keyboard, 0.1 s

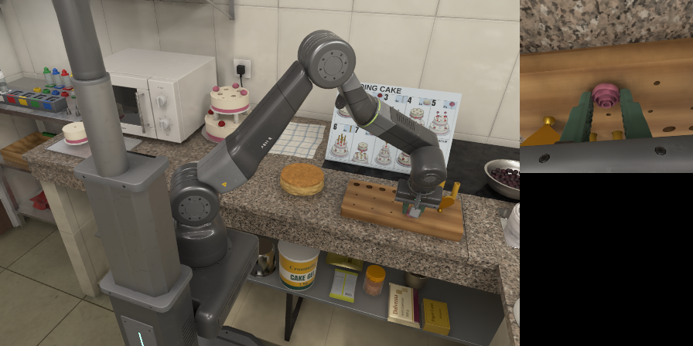R 438 690 865, 15 91 39, -93 0 36, 27. Base. Camera 743, 0 54 84, 100 1 0

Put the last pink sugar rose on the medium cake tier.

> r10 x6
